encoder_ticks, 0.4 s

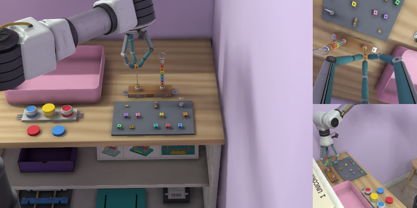R joints 85 9 -112 68 94 -67 -59, 656 -6 129, -2 0 -100, -46 89 1, 11, tips 0 -12 199, 11 8 199, -9 5 198. Torso joints 499. Base. Camera -436 -1002 1231, 58 48 -66, 63 -78 -2
3010,2152,776,2817,3121,1282,1378,11,0,-12,199,11,8,199,-9,5,198,499,0,0,2048

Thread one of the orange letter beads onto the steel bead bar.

2925,2106,756,2705,3099,1335,1335,8,0,-11,199,10,5,198,-9,5,198,500,0,0,2048
